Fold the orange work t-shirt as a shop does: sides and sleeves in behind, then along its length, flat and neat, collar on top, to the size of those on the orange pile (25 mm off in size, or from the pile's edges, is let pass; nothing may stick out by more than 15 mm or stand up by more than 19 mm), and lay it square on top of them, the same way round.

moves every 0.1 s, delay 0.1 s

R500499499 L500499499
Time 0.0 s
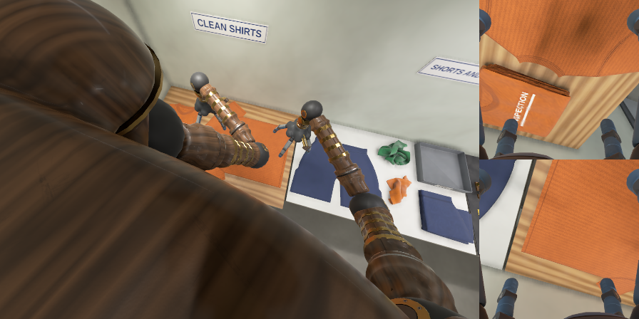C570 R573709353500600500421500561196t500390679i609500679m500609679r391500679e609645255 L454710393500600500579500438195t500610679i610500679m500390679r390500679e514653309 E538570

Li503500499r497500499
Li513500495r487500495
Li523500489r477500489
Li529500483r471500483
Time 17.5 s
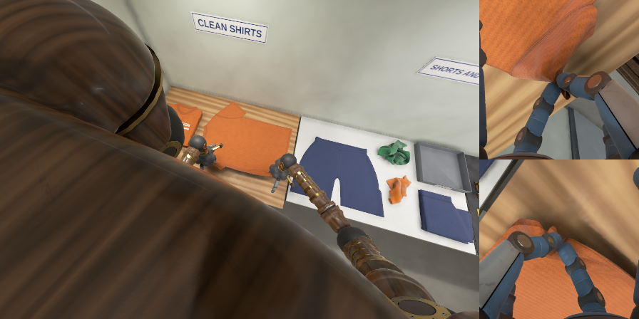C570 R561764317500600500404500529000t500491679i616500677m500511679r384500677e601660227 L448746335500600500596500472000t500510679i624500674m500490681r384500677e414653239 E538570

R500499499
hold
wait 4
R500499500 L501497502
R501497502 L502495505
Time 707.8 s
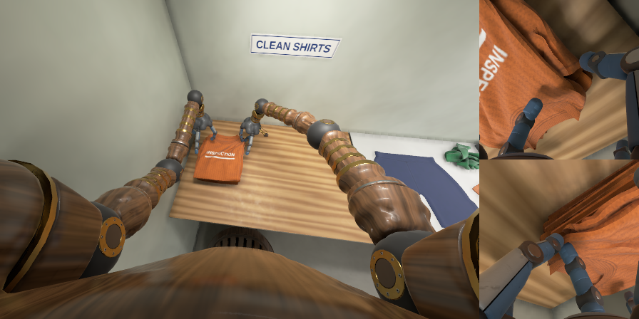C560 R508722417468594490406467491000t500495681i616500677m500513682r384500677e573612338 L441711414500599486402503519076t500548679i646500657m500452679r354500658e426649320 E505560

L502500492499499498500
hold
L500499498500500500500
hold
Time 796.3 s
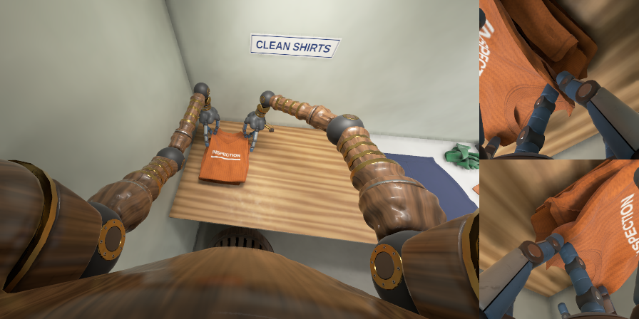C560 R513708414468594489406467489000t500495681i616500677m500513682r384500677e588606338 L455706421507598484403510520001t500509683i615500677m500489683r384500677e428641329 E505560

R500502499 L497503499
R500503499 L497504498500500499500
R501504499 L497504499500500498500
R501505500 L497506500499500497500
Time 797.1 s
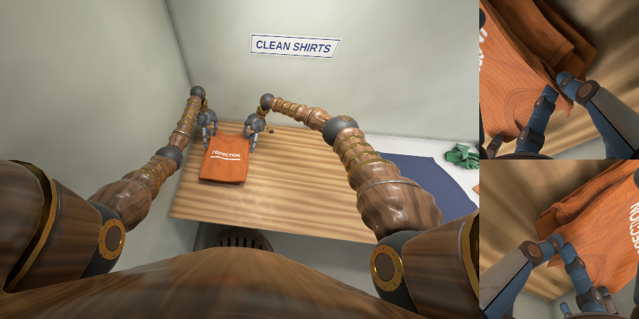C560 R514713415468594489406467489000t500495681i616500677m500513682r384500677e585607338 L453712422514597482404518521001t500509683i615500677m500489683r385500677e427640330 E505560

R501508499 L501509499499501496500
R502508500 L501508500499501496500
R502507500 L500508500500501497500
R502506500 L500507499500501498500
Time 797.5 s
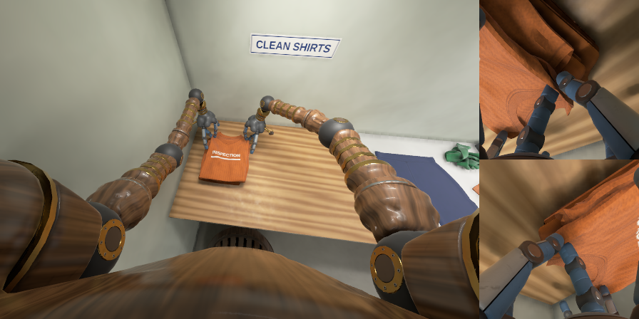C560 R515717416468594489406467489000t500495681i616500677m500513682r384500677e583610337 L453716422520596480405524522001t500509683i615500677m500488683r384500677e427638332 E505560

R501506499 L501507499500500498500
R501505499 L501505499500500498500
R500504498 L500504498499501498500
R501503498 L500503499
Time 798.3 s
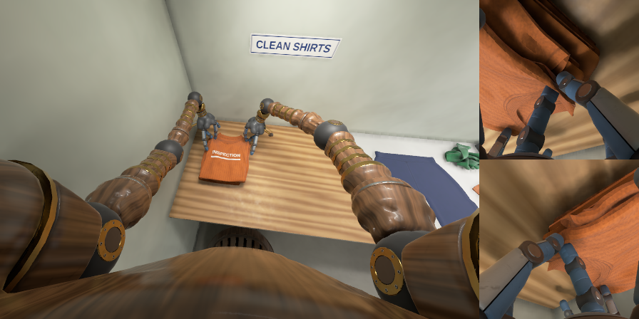C560 R515721417468594489406467489000t500495681i616500677m500513682r384500677e579612337 L453721423524595478407529522001t500509683i615500677m500488683r385500677e428635334 E505560

hold
L500499499t500484491i503500499m500522487r497500499
Lt500497497i515500492m500510492r486500493
L499499499t500507498i522500487m500496496r483500491
L498499498t500511498i524500484m500488499r480500487
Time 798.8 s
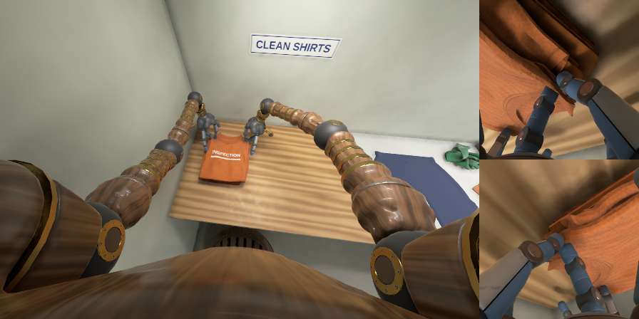C560 R515721417468594489406467489000t500495681i616500677m500513682r384500677e579612337 L453721423524595478407529522002t500510682i624500673m500488682r376500673e428635335 E505560

L497499499t500515499i518500487m500490497r484500489
L497499499t500506498r487500490
L498498499m500499499
L498499498t500498499m500501500
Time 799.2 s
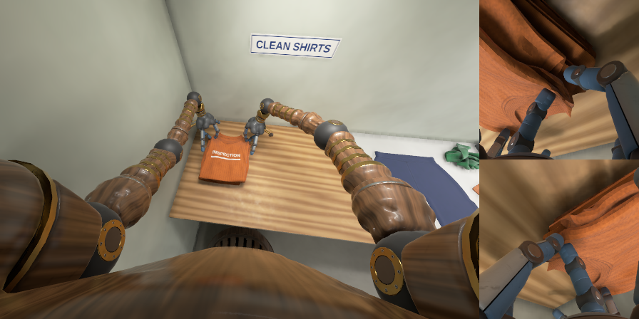C560 R515721417468594489406467489000t500495681i616500677m500513682r384500677e579612337 L452721423524595478407529522023t500522679i646500658m500479678r356500659e428634335 E505560

hold
L499498498t500499500
L500495499m500501500
L500493498500500501500
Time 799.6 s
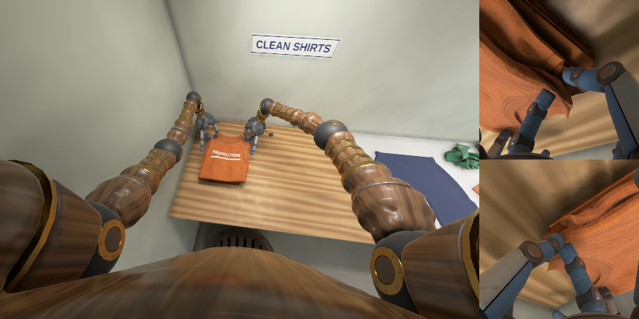C560 R515721417468594489406467489000t500495681i616500677m500513682r384500677e579612337 L451721423524595479407529522021t500520679i646500657m500479679r354500658e427634335 E505560

L501490498
R501499498 L501489497500500502500m500502500
L501488497501500502500m500501500
L502488497500500502500
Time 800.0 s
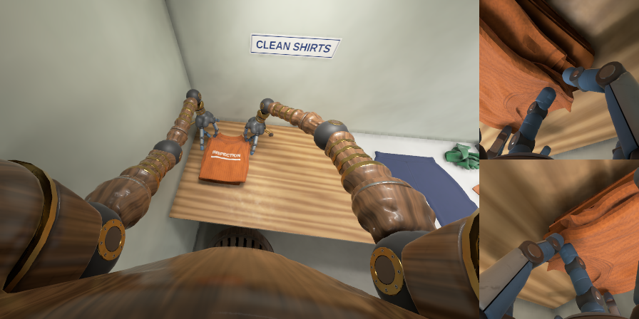C560 R515721416468594489406467489000t500495681i616500677m500513682r384500677e579612337 L451717423522595479406526522020t500520679i646500657m500480679r354500658e427635334 E505560

L502488497500500502500
L502489497500500502500
L502492496500500502500
L502493497
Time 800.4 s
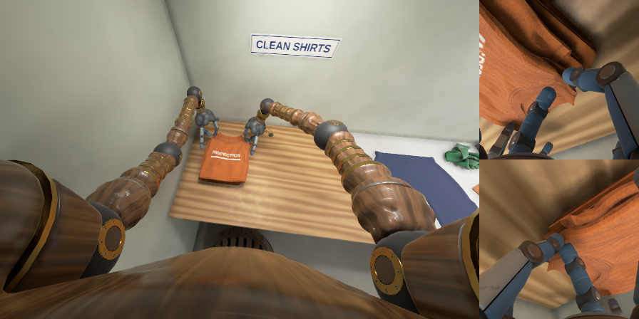C560 R515721417468594489406467489000t500495681i616500677m500513682r384500677e579612337 L451713423519596479405523522020t500520679i646500657m500481679r354500658e427637333 E505560

L501495497500501501500
L501496497
L501498497500500501500
hold
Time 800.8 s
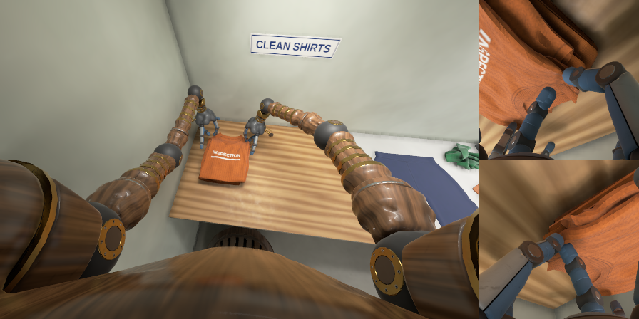C560 R515721417468594489406467489000t500495681i616500677m500513682r384500677e579612337 L452711422517596479405522523020t500520679i646500657m500481679r354500658e427638332 E505560

hold
L501498497501498500500
L502497495501495501500
L502497493501493501500
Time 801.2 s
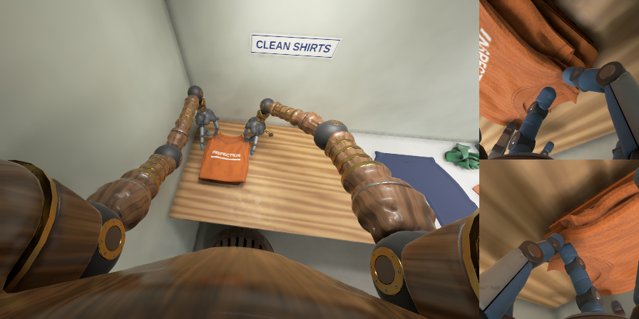C560 R515721416468594489406467489000t500495681i616500677m500513682r384500677e579612337 L452711421517597480404521521020t500520679i646500657m500481679r354500658e426638331 E505560

L503498491501492501500
L503498490501491502500
L503497489502490503500
L504497489502489503500
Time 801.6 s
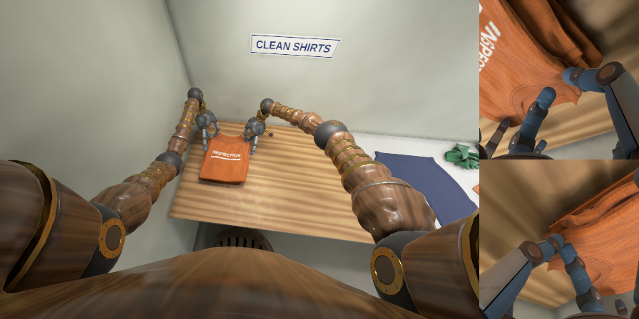C560 R515721417468594489406467489000t500495681i616500677m500513682r384500677e579612337 L453710418517597485402518508020t500520679i646500657m500481679r354500658e426644326 E505560

L505498488502488502500
L504497489502489502500
L503497490501490502500
L504497491501490502500
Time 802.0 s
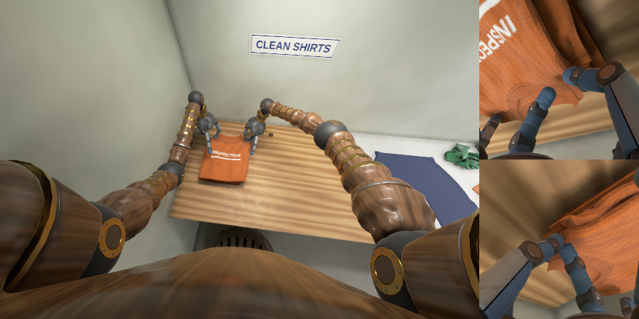C560 R515721417468594489406467489000t500495681i616500677m500513682r384500677e579612337 L454709414515598491401515492020t500520679i646500657m500481679r354500658e427651318 E505560

L504498491501491502500
L503498492501493502500
L502498494501495501500
hold
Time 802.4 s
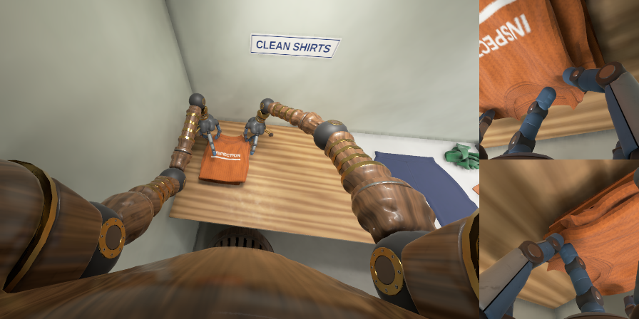C560 R515721417468594489406467489000t500495681i616500677m500513682r384500677e579612337 L455709411514599495403512479020t500520679i646500657m500481679r354500658e429655313 E505560

hold
hold
hold
L501499498i504500496r496500496
Li498500502r501500501
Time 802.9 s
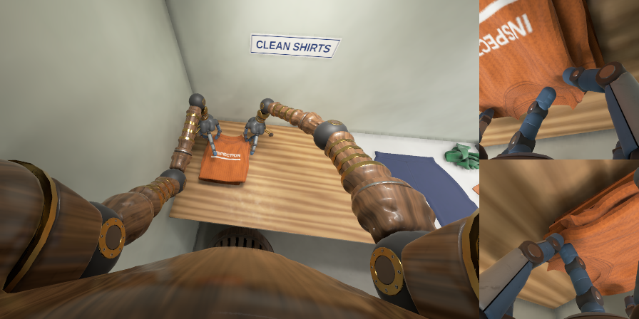C560 R515721417468594489406467489000t500495681i616500677m500513682r384500677e579612337 L456709411514599495403512478020t500520679i647500657m500481679r354500657e429655312 E505560

Li488500510r512500510
hold
Li488500510r512500510
L500499499i487500509r513500509
Li487500509r513500509
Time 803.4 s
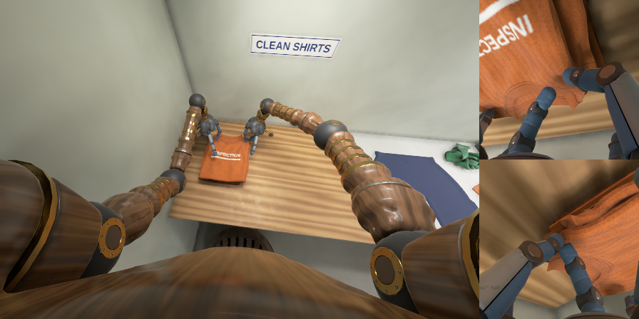C560 R515721417468594489406467489000t500495681i616500677m500513682r384500677e579612337 L456709411514599495403512478020t500520679i636500666m500481679r365500667e429655312 E505560

Li487500508r513500508
Li486500507r514500507
Li486500507r514500507
Li486500506r514500506
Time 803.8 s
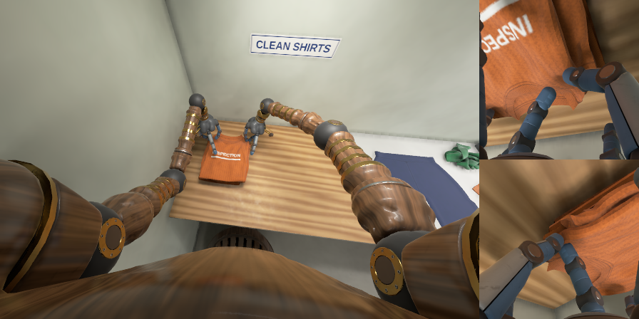C560 R515721417468594489406467489000t500495681i616500677m500513682r384500677e579612337 L455709411514599495403512478020t500520679i618500678m500481679r382500678e429655312 E505560

Li485500506r515500506
Li485500505r515500505
L500499497500498501500i485500504r515500504
L500499496500496502500i485500504r515500504
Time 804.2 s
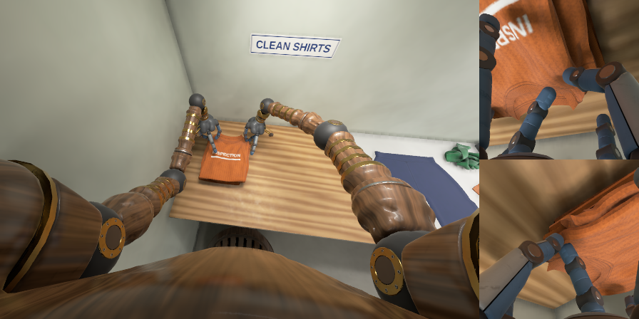C560 R515721417468594489406467489000t500495681i616500677m500513682r384500677e579612337 L456709411514599495403512478020t500520679i600500685m500481679r400500685e429655312 E505560

L500500495501494502500i485500503r515500503
L499500494501492503500i485500502r515500502
L499499494500491503500i484500502r516500502
L499499493500490503500i484500501r516500501
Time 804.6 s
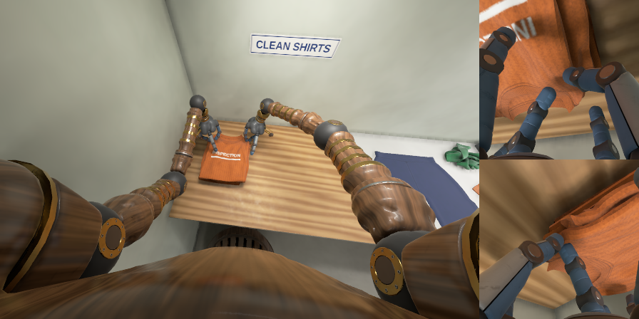C560 R515721417468594489406467489000t500495681i616500677m500513682r384500677e579612337 L455709409511599497405509470020t500520679i581500689m500481679r419500689e430657309 E505560

L499500493501489504500i484500501r516500501
L499500492501489504500i484500500r516500500
L499500493500490503500i485500499r515500499
L498500493500490503500i485500499r515500499
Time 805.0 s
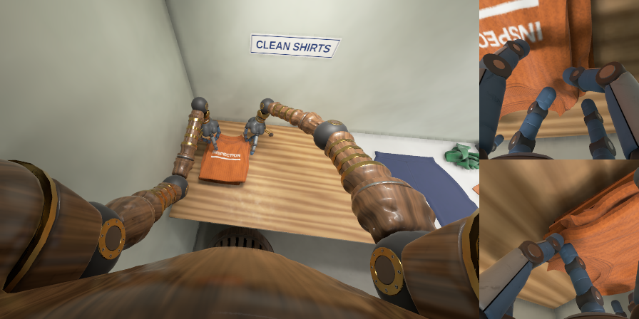C560 R515721417468594489406467489000t500495681i616500677m500513682r384500677e579612337 L454709407506600499411505455020t500520679i561500691m500481679r439500691e431659306 E505560

L499500493500491503500t500499499i485500498r515500498
L499499494500492503500t500496497i485500497r515500497
L500499495501494503500t500495497i485500497r515500497
L500500496501495502500t500498499i486500496r513500496
